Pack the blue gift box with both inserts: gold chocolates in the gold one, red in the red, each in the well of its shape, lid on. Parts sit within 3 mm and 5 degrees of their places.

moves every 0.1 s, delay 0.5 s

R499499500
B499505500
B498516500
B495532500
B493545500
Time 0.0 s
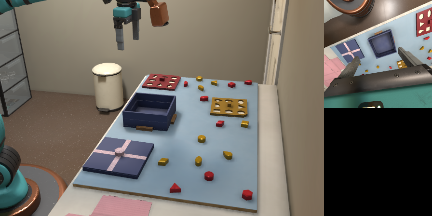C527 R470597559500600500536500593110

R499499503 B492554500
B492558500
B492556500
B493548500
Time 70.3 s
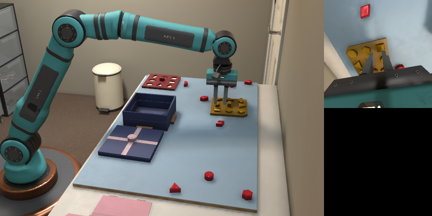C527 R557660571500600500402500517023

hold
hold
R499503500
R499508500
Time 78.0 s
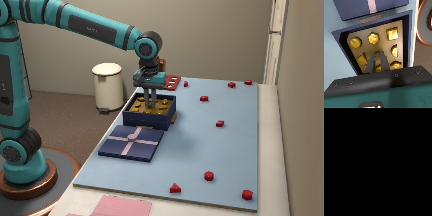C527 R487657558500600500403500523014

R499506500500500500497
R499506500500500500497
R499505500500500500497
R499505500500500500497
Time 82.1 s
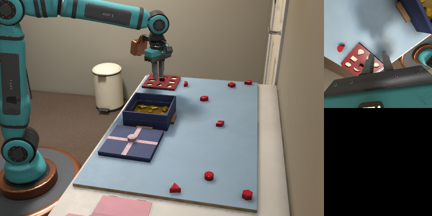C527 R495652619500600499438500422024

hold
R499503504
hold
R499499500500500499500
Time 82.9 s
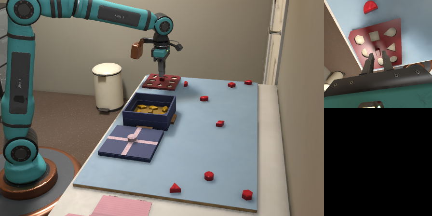C527 R498660641500600500475500403024

R499507499
R499511500
R499512500
R499510500
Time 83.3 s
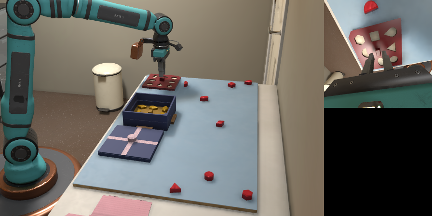C527 R498660641500600500475500403024

R499506499500500500496
hold
R499500499500500500496
hold
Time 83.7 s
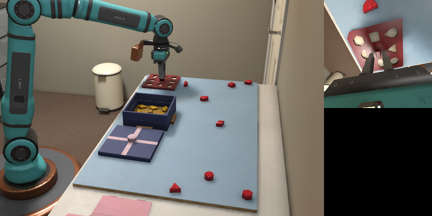C527 R498664642500600500475500403024

R499499500500500500496
hold
R498497500500500500497
R498492500
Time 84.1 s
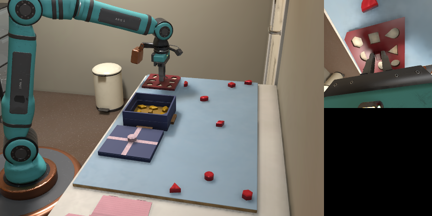C527 R498666641500600500475500403015

R499485499500500500497
R499474499500500500497
R499466497500501500497
R497461489500505500497
R496461478500511500497
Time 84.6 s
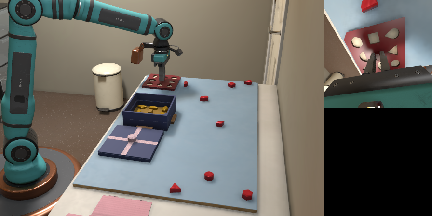C527 R498666642500600500475500403014

R494468462500520500497
R492476449500527500497
R491486439500533499497
R490493434500535499497
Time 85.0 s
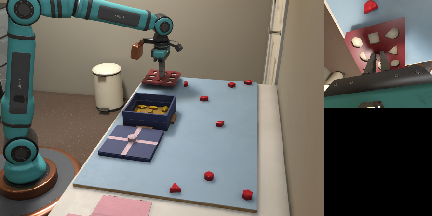C527 R498658641500600500474500403014

R490497432500536500497
R490499431500536500497
R490499431499536500497
R489500431499536500497
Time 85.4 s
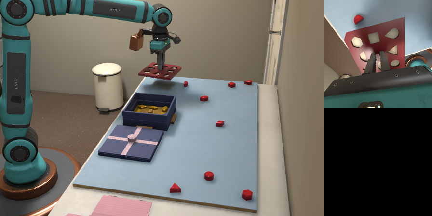C527 R496648628500600500453500412014

R489500432499536500497
R490500432500536500497
R490500431500536500497
R490500432499536500497
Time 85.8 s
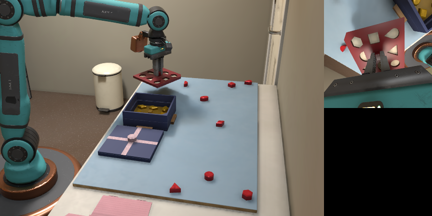C527 R493647606500600501421500439014

R490500437499533500497
R492499446499528500497
R494499461499520500497
R496499476499513500497
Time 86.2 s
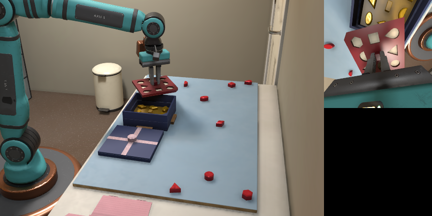C527 R490647580500600501402500483014

R498500489499506500497
R498499496499502500497
R499499499500500500497
R499498500500500500497
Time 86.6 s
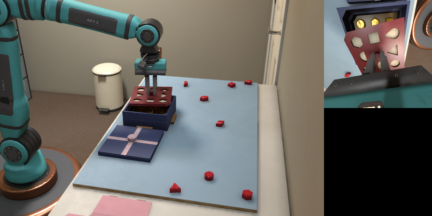C527 R487648561500600501402500517014

R499499500500500500497
R499499500500500500497
R499499500500500500497
R499499500500500499497
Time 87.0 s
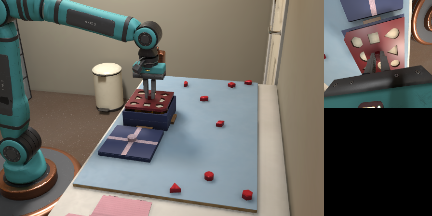C527 R487648558500600500403500523014

R499501501500500499497
R499503501500500500497
R499505500500500500506
R500505500
R499505500
R499505500
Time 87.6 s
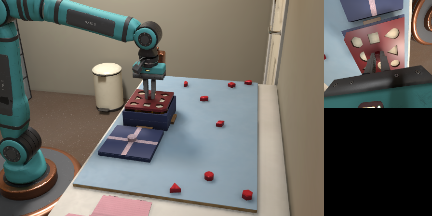C527 R487648558500600500403500523014

R499506500
R499506500
R499506500
R499506500
